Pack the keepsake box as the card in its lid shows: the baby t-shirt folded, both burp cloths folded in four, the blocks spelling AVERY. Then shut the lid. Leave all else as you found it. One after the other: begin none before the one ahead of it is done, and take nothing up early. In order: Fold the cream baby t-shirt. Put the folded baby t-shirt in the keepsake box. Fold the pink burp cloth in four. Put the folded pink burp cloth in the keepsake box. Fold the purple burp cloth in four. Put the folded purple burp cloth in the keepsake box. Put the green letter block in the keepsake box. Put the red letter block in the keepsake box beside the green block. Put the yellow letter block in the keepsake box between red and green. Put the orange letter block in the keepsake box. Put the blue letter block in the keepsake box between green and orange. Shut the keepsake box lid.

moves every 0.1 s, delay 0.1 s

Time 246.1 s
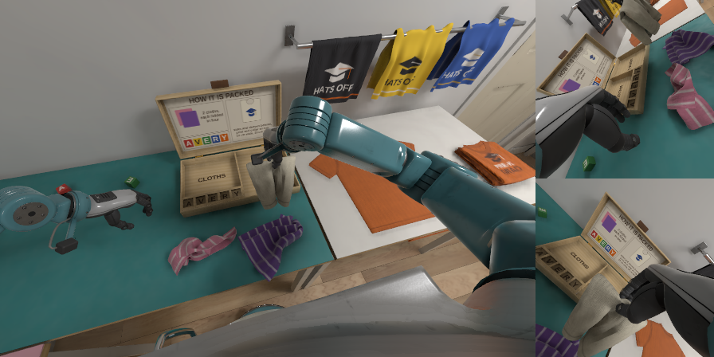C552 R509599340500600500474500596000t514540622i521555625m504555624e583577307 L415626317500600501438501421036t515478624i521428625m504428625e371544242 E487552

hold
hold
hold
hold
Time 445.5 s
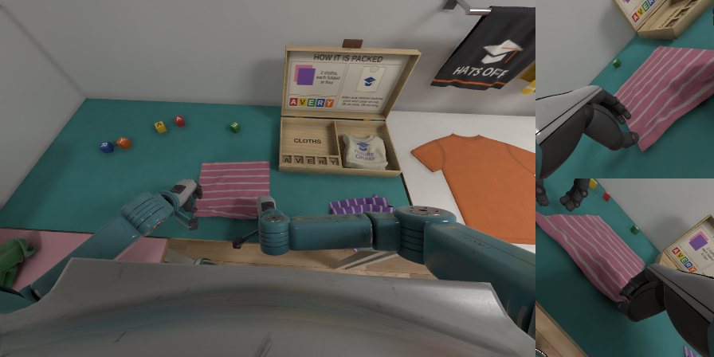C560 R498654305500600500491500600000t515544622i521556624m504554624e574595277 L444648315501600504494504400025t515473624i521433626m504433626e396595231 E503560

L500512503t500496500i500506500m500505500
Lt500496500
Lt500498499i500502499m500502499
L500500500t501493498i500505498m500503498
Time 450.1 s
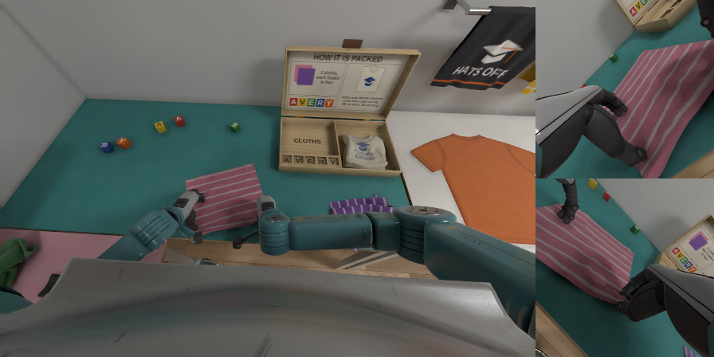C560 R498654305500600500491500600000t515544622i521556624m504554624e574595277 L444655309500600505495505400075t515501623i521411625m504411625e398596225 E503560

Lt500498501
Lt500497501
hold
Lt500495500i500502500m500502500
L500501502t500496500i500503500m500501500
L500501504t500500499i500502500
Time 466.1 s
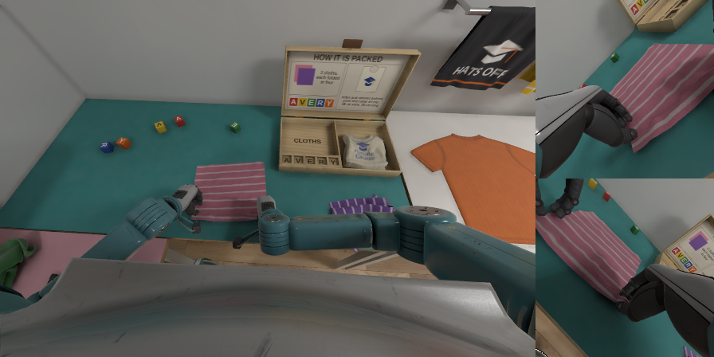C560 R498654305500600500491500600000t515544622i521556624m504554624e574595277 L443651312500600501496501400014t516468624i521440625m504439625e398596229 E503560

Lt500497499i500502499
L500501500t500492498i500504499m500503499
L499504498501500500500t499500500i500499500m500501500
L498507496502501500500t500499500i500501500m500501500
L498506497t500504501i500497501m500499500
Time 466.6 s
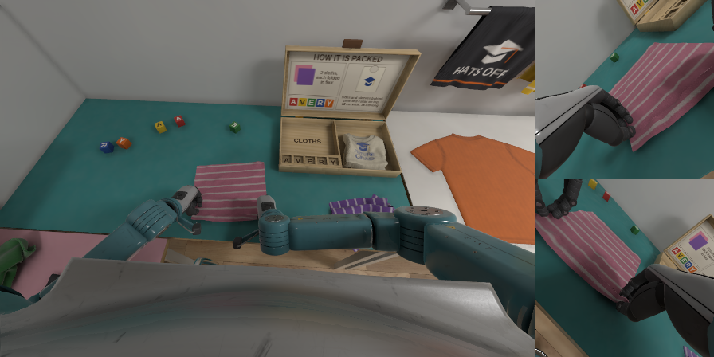C560 R498654305500600500491500600000t515544622i521556624m504554624e574595277 L443653312500600502496502400007t515463623i521442624m504441625e398596228 E503560

L499502499501500500500t500502501m500499500
hold
hold
L500501500
L500503500
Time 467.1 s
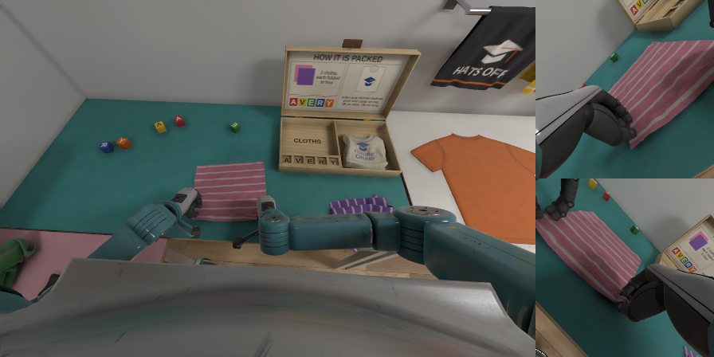C560 R498654305500600500491500600000t515544622i521556624m504554624e574595277 L443654311500600503495503400011t515466624i521440625m504440625e398596227 E503560

L500504500
L500504500
L500505500
L500505500
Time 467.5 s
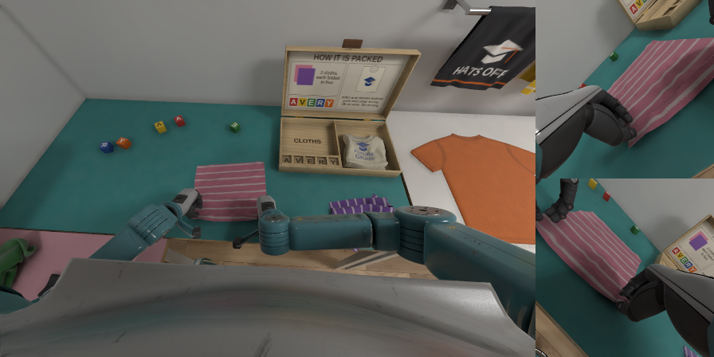C560 R498654305500600500491500600000t515544622i521556624m504554624e574595277 L443655311500600503495503400011t515466624i521440625m504440625e399596227 E503560

L500500500
hold
hold
hold
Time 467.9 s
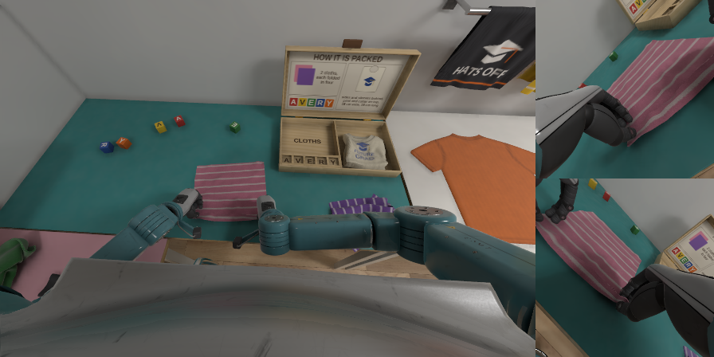C560 R498654305500600500491500600000t515544622i521556624m504554624e574595277 L443655311500600503495503400011t515466624i521440625m504440625e399596227 E503560

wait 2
Lt501501500
L500501500
L500503500
L500503500
L500503500
hold
Lt501503500i500497500m500497500
L500504499
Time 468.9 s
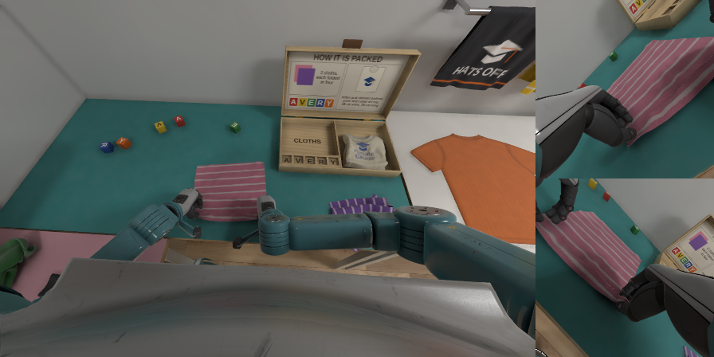C560 R498654305500600500491500600000t515544622i521556624m504554624e574595277 L443656312500600503495503400012t515467624i521440625m504440625e399597227 E503560

L500504497t501504501
L500503496t501507501i500497500m500497500
L499503496
L499504496t501512501i500495500m500496500
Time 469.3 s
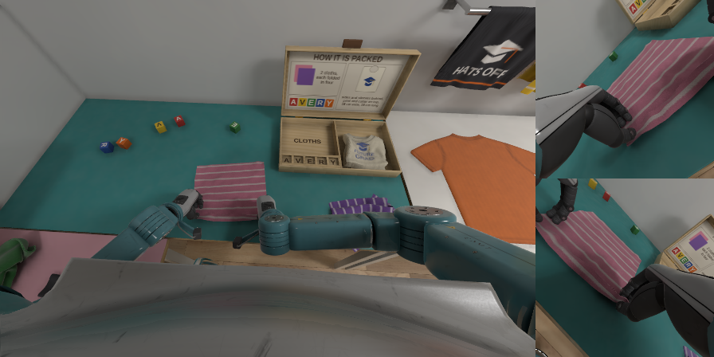C560 R498654305500600500491500600000t515544622i521556624m504554624e574595277 L443656311500600503495503400015t515467624i521437625m504437625e399596226 E503560

L499504496i500498500m500498500
L499504496t501515501i500495500m500495500
L499504496i500498500m500497500
L500504495t501515501i500495500m500495500
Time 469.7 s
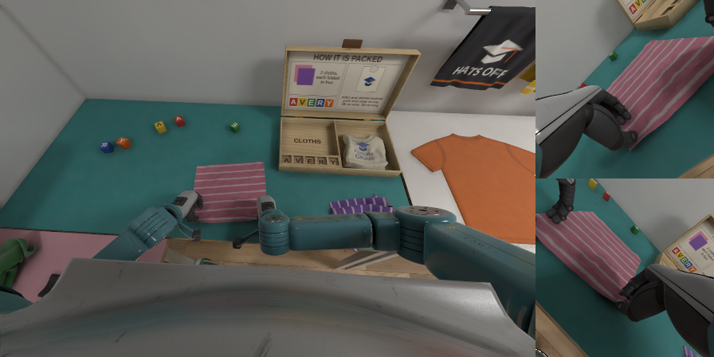C560 R498654305500600500491500600000t515544622i521556624m504554624e574595277 L443656310500600503495503400025t515473623i521433625m504433625e399596226 E503560

L500504495i500497500
L499504495t501514501i500494500m500495500
L499504496t501511501i500497500
L499505496t501512500i500495500m500495500
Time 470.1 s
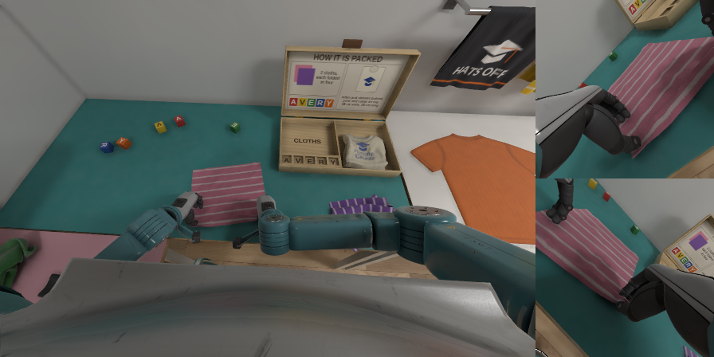C560 R498654305500600500491500600000t515544622i521556624m504554624e574595277 L443655309500600503495503400040t516483624i521428625m504428625e398596225 E503560

L499505495t500509500
L499504495t500510499i500495500m500495500
L500504495t500507500i500496500
L500504495t501507500i500495500m500495500
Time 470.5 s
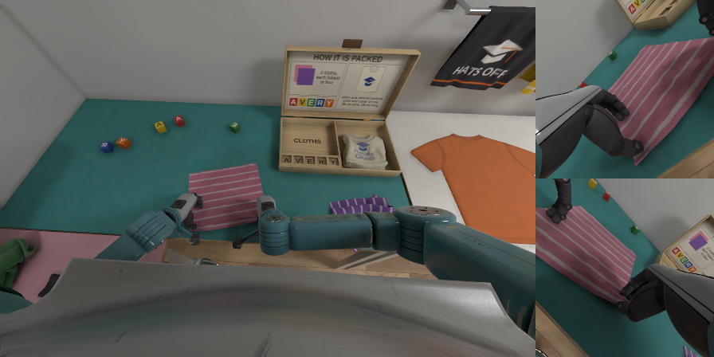C560 R498654305500600500491500600000t515544622i521556624m504554624e574595277 L443655307500600503495503400053t515491624i521423625m504423625e398595224 E503560

hold
L499504497t501503500
Lt501501500
Lt501499500
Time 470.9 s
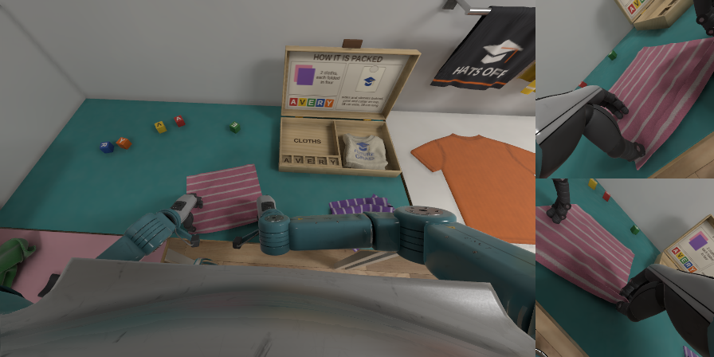C560 R498654305500600500491500600000t515544622i521556624m504554624e574595277 L443656306500600503495503400062t515495624i521418625m504418625e398595223 E503560

Lt500498500
Lt500497501
Lt500497501
Lt500496501
Lt500495500
Lt501494500
L500503500504500500500t501494500
L500501500507500500500t501493500
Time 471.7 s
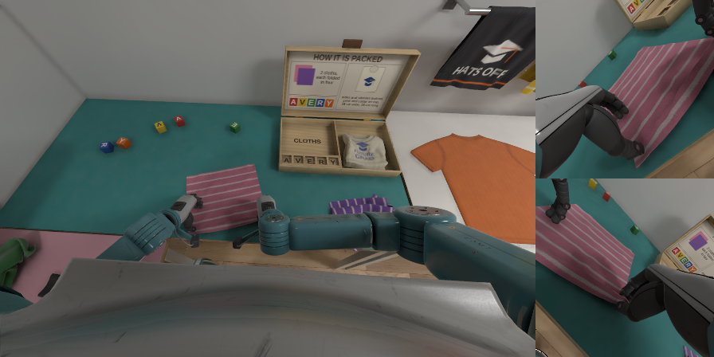C560 R498654305500600500491500600000t515544622i521556624m504554624e574595277 L443655306500600503495503400059t515492624i521418625m504418625e398595223 E503560

L500501501507500500500
Lt501494500
L499503501
hold
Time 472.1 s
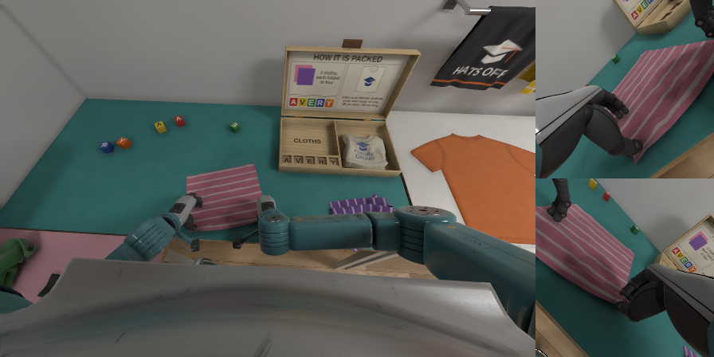C560 R498654305500600500491500600000t515544622i521556624m504554624e574595277 L443655306500600509495509401055t515488624i521418625m504418625e399595220 E503560

hold
L499503502
L499502507
L500501511t500498501
L500500512
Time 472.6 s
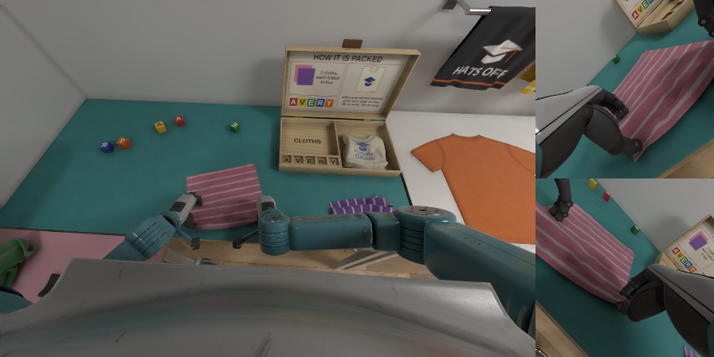C560 R498654305500600500491500600000t515544622i521556624m504554624e574595277 L443655308500600509495509401053t515486624i521418625m504418625e399595221 E503560

L500500512t500499500
L500500512t501500500
L500500512t500501500
L500500512
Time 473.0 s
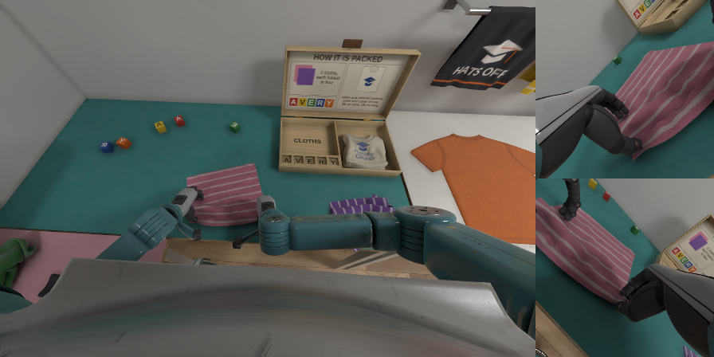C560 R498654305500600500491500600000t515544622i521556624m504554624e574595277 L443654313500600509495509401053t516486625i521418625m504418625e400597225 E503560

L500500512t500501500
L500500511t500501499
L500500512
L500500512
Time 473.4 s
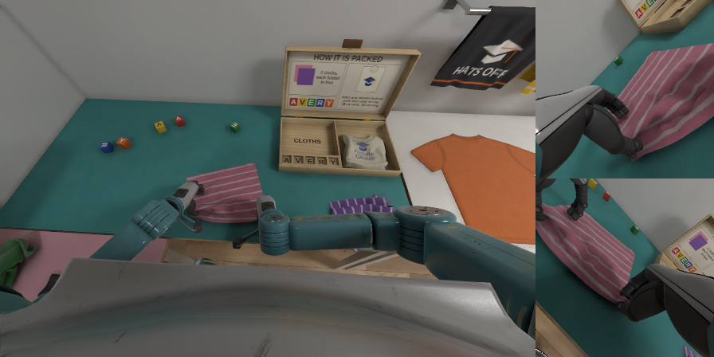C560 R498654305500600500491500600000t515544622i521556624m504554624e574595277 L443654318500600510495510401054t515487624i521418625m504418625e400598229 E503560

L500499510t500501500
hold
L500500501
hold
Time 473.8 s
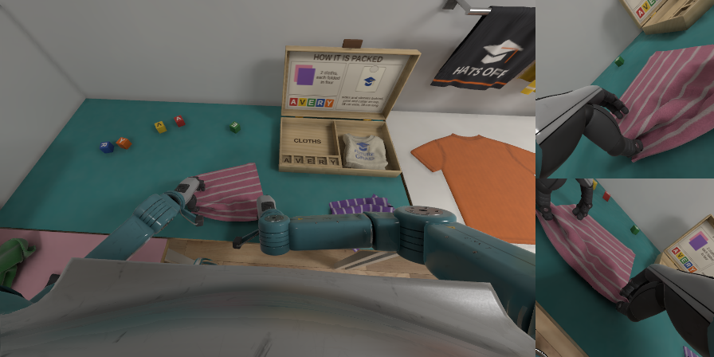C560 R498654305500600500491500600000t515544622i521556624m504554624e574595277 L443654321500600510495510401056t515489624i521418625m504418625e401599232 E503560

hold
L500493499498500500500t500498500i500501500m500502500
L500487497497500500500t500495500i500503500m500501500
L499489491497500500500t500498500i500502500m500502500
L499496483497500500500t500493500i500507500m500506500
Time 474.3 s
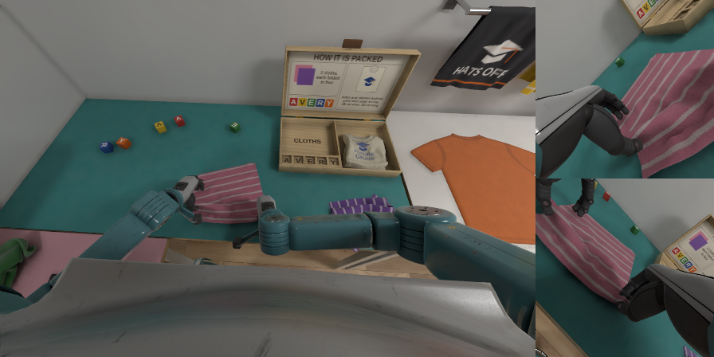C560 R498654305500600500491500600000t515544622i521556624m504554624e574595277 L443651320500600507495507400052t515486624i521420625m504419625e400598233 E503560

L499499476497500500500t500489500i500512500m500512500
L499499475498500500500t500489500i500512500m500512500
L499500484t500494500i500503500m500507500
Lt500497500i500502500m500501500
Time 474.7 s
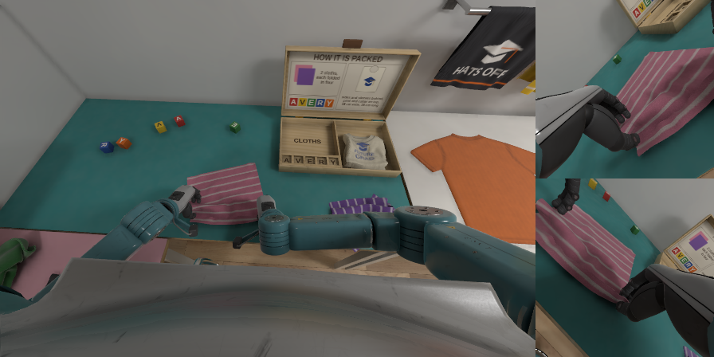C560 R498654305500600500491500600000t515544622i521556624m504554624e574595277 L442650311501600504495504400030t516476624i521431625m504431625e397595227 E503560

Lt499500500i500502500m500502500
L500500500t500497500i500504500m500503500
Lt500495499i500503499
Lt500498500i500501500
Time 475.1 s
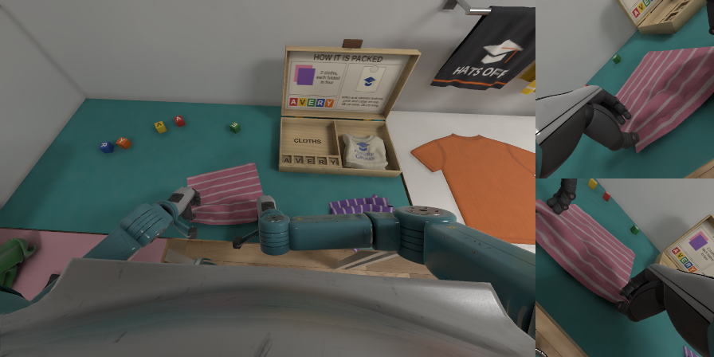C560 R498654305500600500491500600000t515544622i521556624m504554624e574595277 L442650310500600504495504400026t515474624i521433625m504433625e397595225 E503560

Lt500497500i500502500
L500501498t500493498i500505499m500502499
L499502491t500499500i500499500m500501500
L499503485t500495499i500503500m500503500
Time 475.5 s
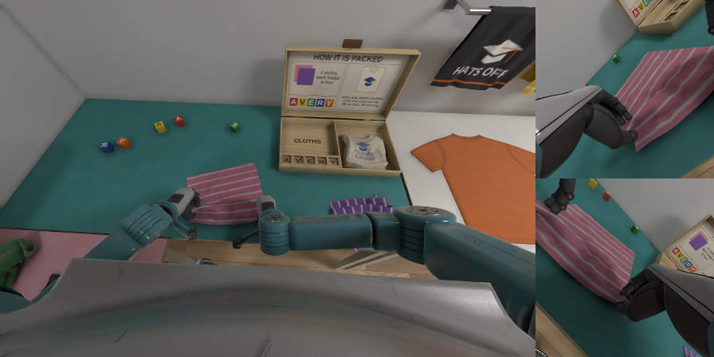C560 R498654305500600500491500600000t515544622i521556624m504554624e574595277 L442651309500600504495504400018t515469623i521437625m504435625e397595225 E503560

L499506486499500501500t500504501i500497501m500499501
L499507491t500497500i500503500m500501500
L500505495t500503501i500499500m500499500
hold
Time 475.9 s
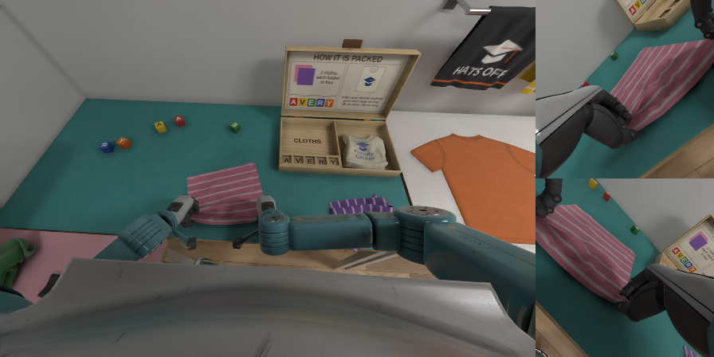C560 R498654305500600500491500600000t515544622i521556624m504554624e574595277 L442653304499600503495503400018t515469624i521437625m504436625e397594221 E503560

hold
hold
L500502501
L500504501
L500506500
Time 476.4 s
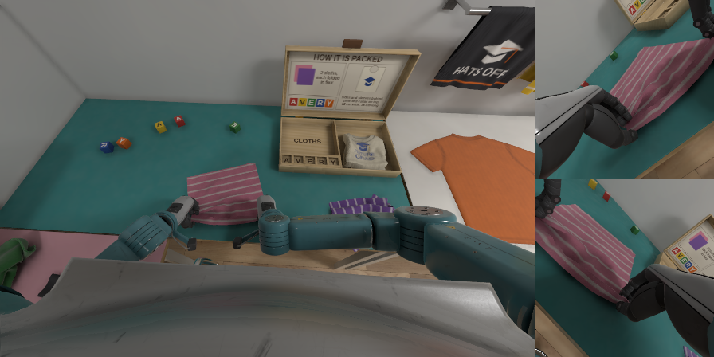C560 R498654305500600500491500600000t515544622i521556624m504554624e574595277 L442653304499600503495503400020t515471624i521436625m504435625e397594220 E503560

L500506500
L500506500
L500506500
L500500500
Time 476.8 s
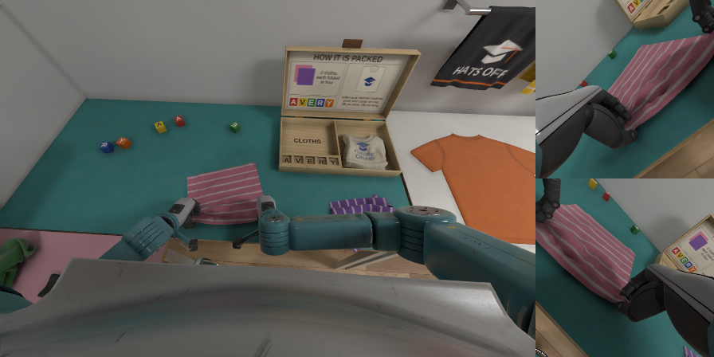C560 R498654305500600500491500600000t515544622i521556624m504554624e574595277 L442656304499600503495503400021t515471624i521436625m504435625e398594220 E503560

hold
hold
hold
hold
hold
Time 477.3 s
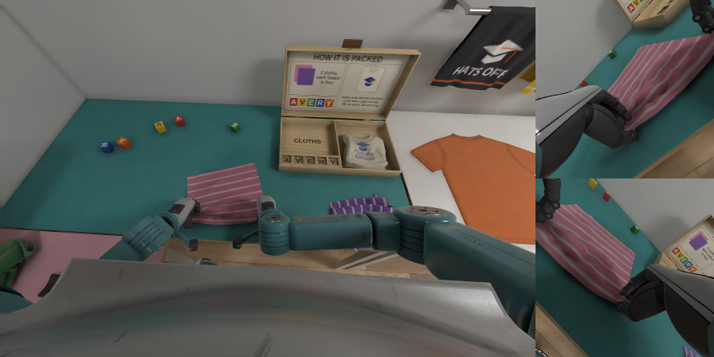C560 R498654305500600500491500600000t515544622i521556624m504554624e574595277 L442656304499600503495503400021t515471624i521436625m504435625e398594220 E503560

hold
L500501500
hold
L500502500
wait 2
Lt500498500m500501500
L499502499t500497500
L499502498t501491498i500505499m500502499
L499502497t501485496i500509498m500504499
L500502497t501483494i499510497m500505498
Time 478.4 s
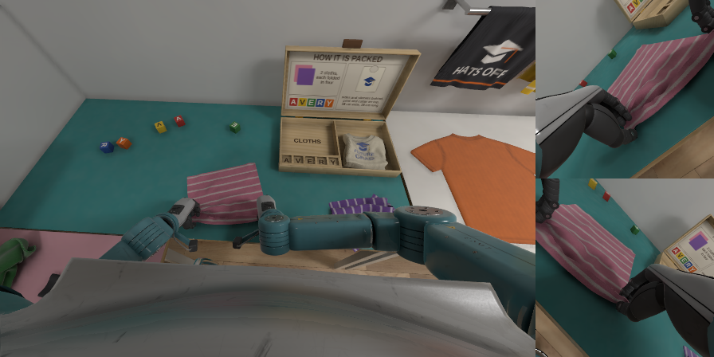C560 R498654305500600500491500600000t515544622i521556624m504554624e574595277 L442656304500600502495502400015t516467624i521438625m504437625e398594220 E503560

L500501497t501488496i499508498
L500501496m500503499
L500502497
L500502498t501494498i500506498m500502500
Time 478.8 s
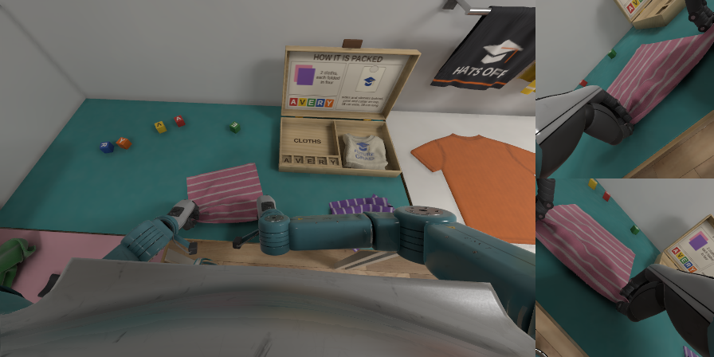C560 R498654305500600500491500600000t515544622i521556624m504554624e574595277 L442656302500600503495503400001t516457621i520443624m504441623e398594219 E503560

L499502499500500500500t501493498m500502500
Lm500502500
L500503499i500507498m500502500
Lt501492498m500502500
L500502499m500503499
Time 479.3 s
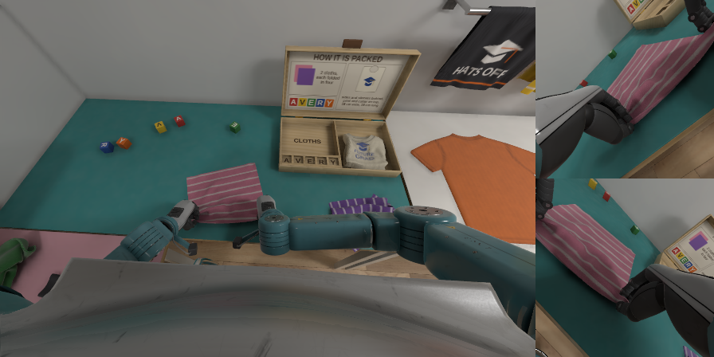C560 R498654305500600500491500600000t515544622i521556624m504554624e574595277 L442656302500600504495504400000t516457622i521443624m504443624e398594218 E503560

Li500508497
Lt501491496
Li500509497m501503499
hold
R500492502501500500500 L500495503499501500500i499509497
R500481505503500500500 L501484507499503500500
R500475509503500500500 L502475512500504500500t500491497
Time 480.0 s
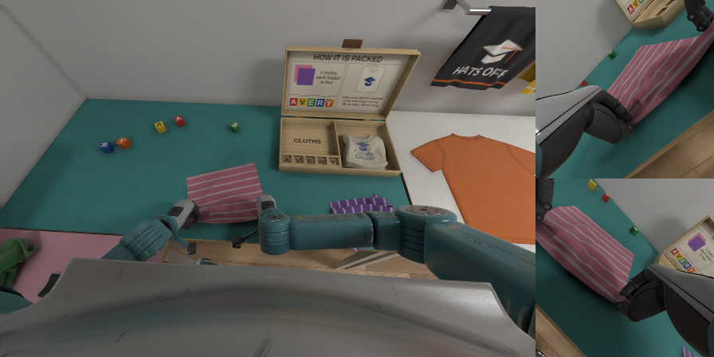C560 R498651306500600501491499600000t515544622i521556624m504554624e574594277 L442654303500600503494503400000t516457622i521443624m505445623e398593219 E503560

R501475512502500500500 L502473514501503499500
R501475514e502489512 L501474517
R501475514501500500500e502488513 L501475518501501500500
R501474515 L502474518501502500500
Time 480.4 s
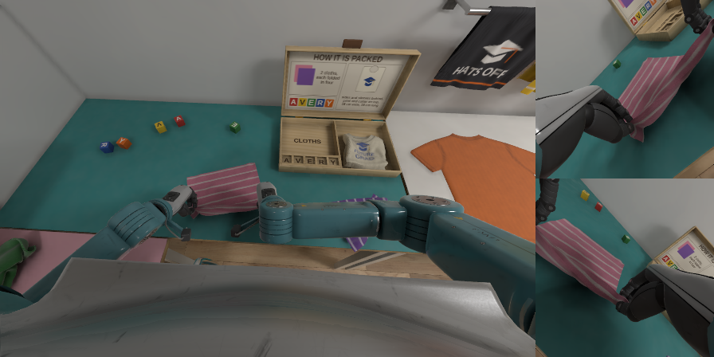C560 R499641311499600504491496599000t515544622i521556624m504554624e575591281 L442643309501600504491504401000t516457622i521443625m505445623e394592225 E503560

R501475515501500500500 L502474518501502500500
R501475515 L501475519501502500500i500509497
R501475514501500500500 L501475519501502500500
R501474515 L501475519501502500500
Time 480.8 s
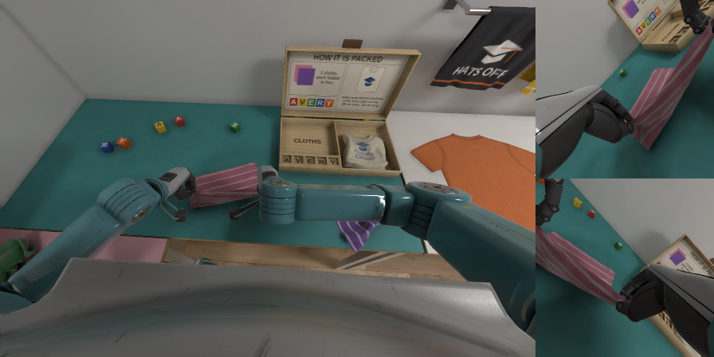C560 R499630317499600506491494599000t515544622i521556624m504554624e575587286 L443632317501600505488505401000t516457622i521443625m505445623e392592234 E503560

R501475516501500500500e500486512 L502475519501502500500t501490496
R501476519 L502476521501502500500i499509497m500503500
R501476521502500500500 L501477523502501499500
R501477522502500500500 L501478524502501499500
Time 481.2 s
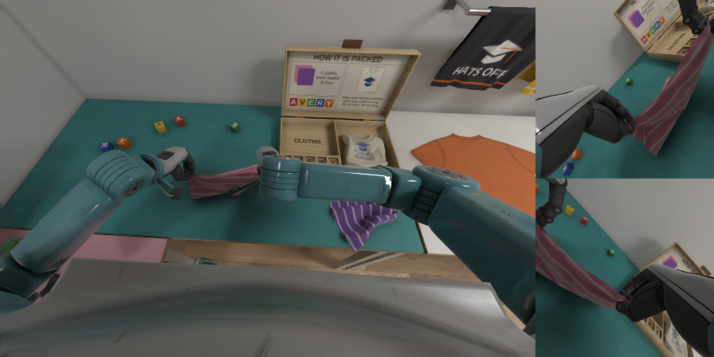C560 R499619325499600507491493599000t515544622i521556624m504554624e575581291 L443621326501600507485507401000t516457622i522444625m505445624e392592244 E503560

R502477523502500500500 L501478524502501500500t501489496m500503499
R502477524502500500500 L502478525502501500500i499510497
R501477524502500500500 L502478525502501500500
R501477524502500500500e500484511 L501478525502501499500i499510496
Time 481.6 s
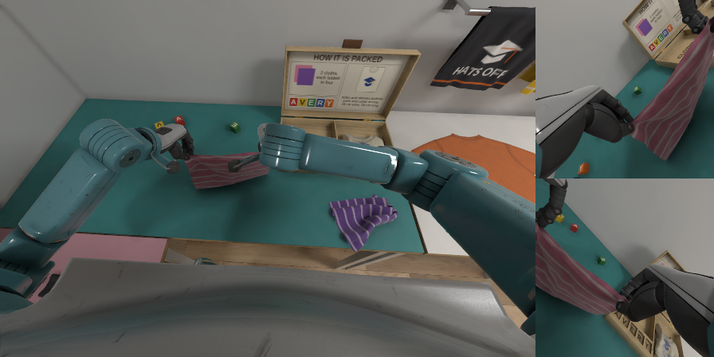C560 R500609335499599510491490599000t515544622i521556624m504554624e575576295 L444612337502600510483510402000t516457623i521444625m505446624e394591255 E503560

R501477524502500501500 L501478525502501499500t501488496i499510496m500503499
R501479525502500501500 L501480525502500500500
R502481525502500500500 L502482526502501500500
R502486527502500500500 L502487528t501488495i499511496m500504498
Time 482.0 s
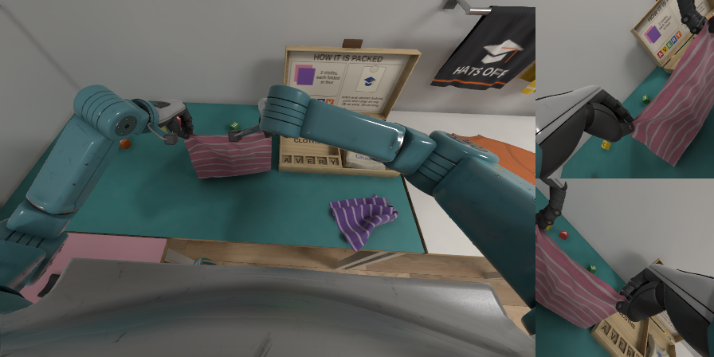C560 R500599346499599513491487599000t515544622i521556624m504554624e574569299 L445603348502599512483512402000t516457623i521444625m504446624e396589266 E503560

R501490529 L501491530
R501495531 L501495531
R502498532e494489505 L501498532
R502499532 L502499532501500500500
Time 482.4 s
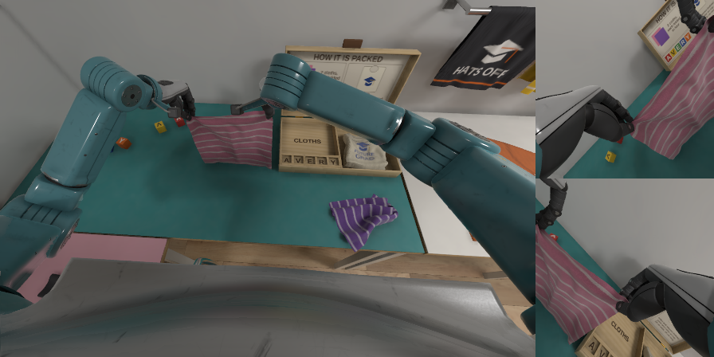C560 R501596359499599514491486599000t515544622i521556624m504554624e572565301 L445599361503599512482513402000t516457623i521444625m504446624e401586276 E503560

R502499532 L502499532t501487495
R501500523 L502500523
L501500510
hold
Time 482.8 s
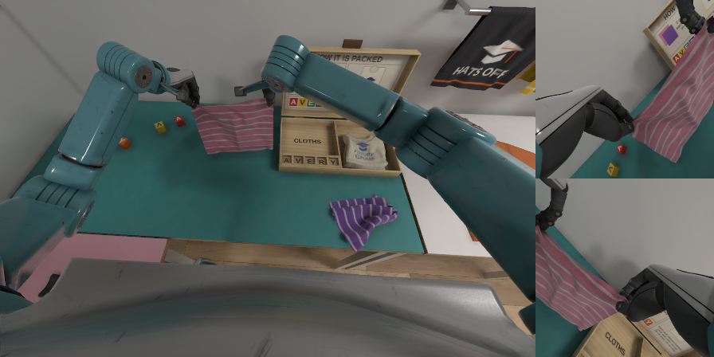C560 R501596370499599514491486599000t515544622i521556624m504554624e568562303 L446599372502599513482513403000t516457623i521444625m504446624e407584284 E503560

hold
hold
hold
hold
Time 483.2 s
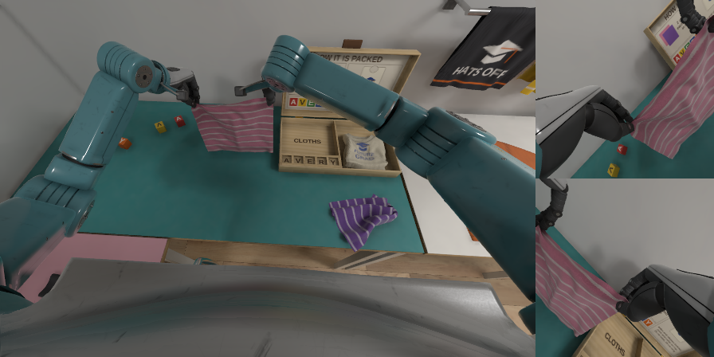C560 R501595370499599514491486599000t515544622i521556624m504554624e568562303 L446599372502599513482514403000t516457623i521444625m504446624e407584285 E503560

R501500500
hold
hold
hold
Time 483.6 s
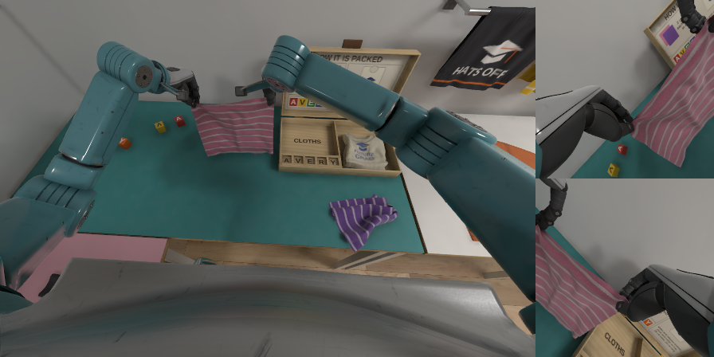C560 R502595370499599514491486599000t515544622i521556624m504554624e568562303 L446599372502599513482514403000t516457623i521444625m504446624e407584285 E503560

hold
hold
hold
hold
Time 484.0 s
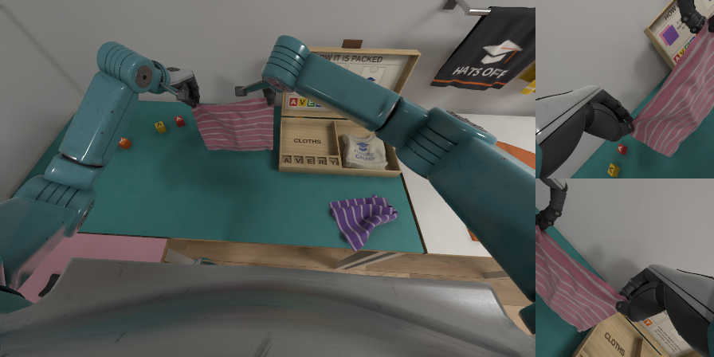C560 R502596370499599514491486599000t515544622i521556624m504554624e568562303 L446599372502599513482514403000t516457623i521444625m504446624e407584285 E503560

hold
hold
hold
hold
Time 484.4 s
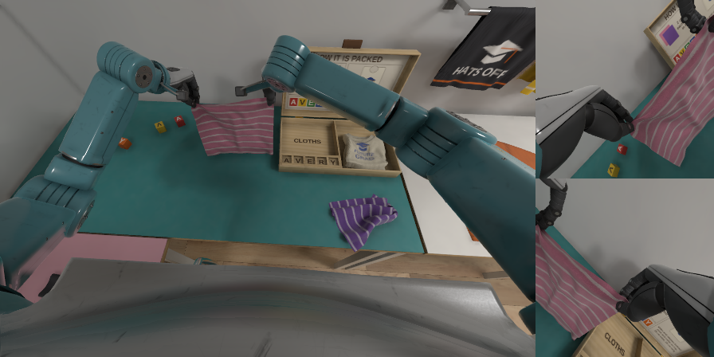C560 R502595370499599514491486599000t515544622i521556624m504554624e568562303 L446599372502599513482514403000t516457623i521444625m504446624e407584285 E503560

hold
hold
hold
hold
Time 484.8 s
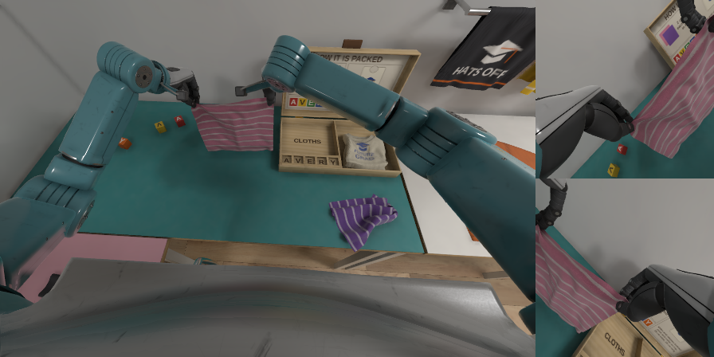C560 R502595370499599514491486599000t515544622i521556624m504554624e568562303 L446599372502599513482514403000t516457623i521444625m504446624e407584285 E503560

hold
hold
hold
hold
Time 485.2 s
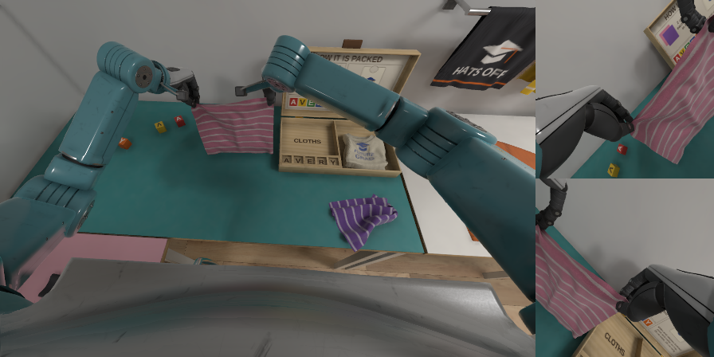C560 R502595370499599514491486599000t515544622i521556624m504554624e568562303 L446599372502599513482514403000t516457623i521444625m504446624e407584285 E503560

hold
hold
hold
hold
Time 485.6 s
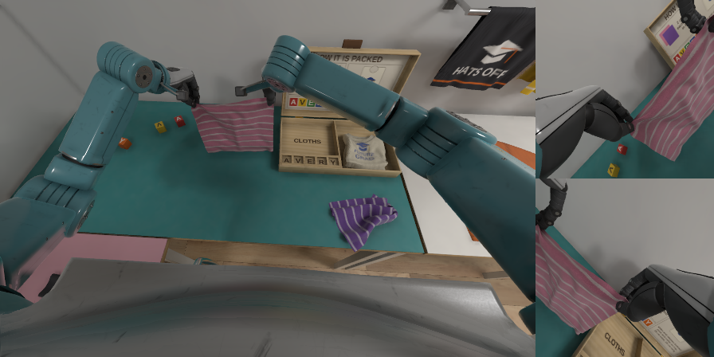C560 R502595370499599514491486599000t515544622i521556624m504554624e568562303 L446599372502599513482514403000t516457623i521444625m504446624e407584285 E503560

hold
hold
hold
hold
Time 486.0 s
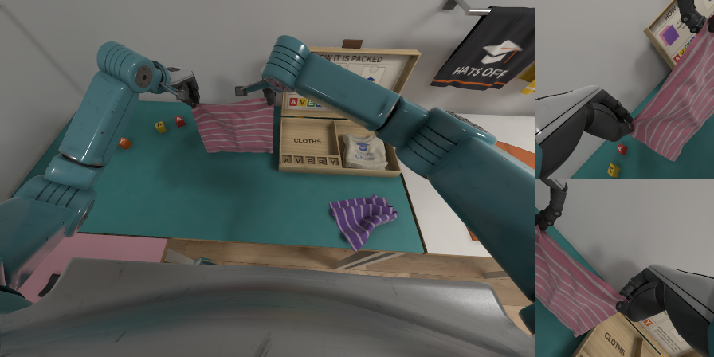C560 R502595370499599514491486599000t515544622i521556624m504554624e568562303 L446599372502599513482514403000t516457623i521444625m504446624e407584285 E503560

hold
hold
R500505497 L500504497
R500511494 L500508495
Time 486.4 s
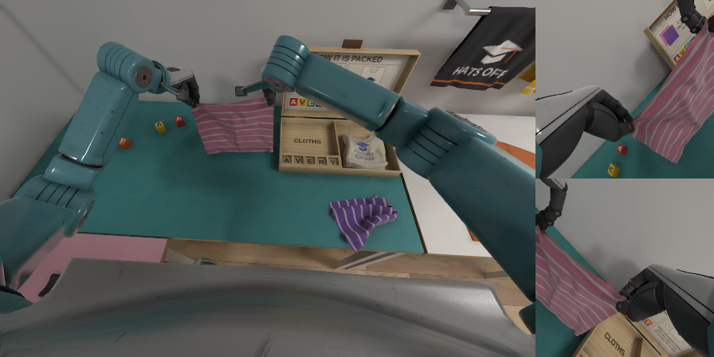C560 R502596370499599514491486599000t515544622i521556624m504554624e568562303 L446599372502599513482514403000t516457623i521444625m504446624e407584285 E503560

R500514492 L499510493
R499513491499499500500 L499511492
R499513489 L499511490
R499513487499500500500 L499512488499500500500
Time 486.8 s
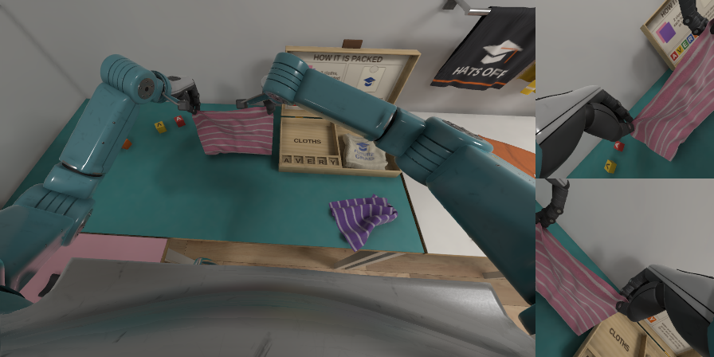C560 R502601366499599513490487599000t515544622i521556624m504554624e569565302 L445604369502599513482514403000t516457623i521444625m504446624e406586281 E503560

R499514486498500500500 L499513487498500500500
R499514485498500500500 L500513486498500500500
R500514485498500499500 L500513485498500500500
R500513485498500500500e504505497 L499513485498500501500
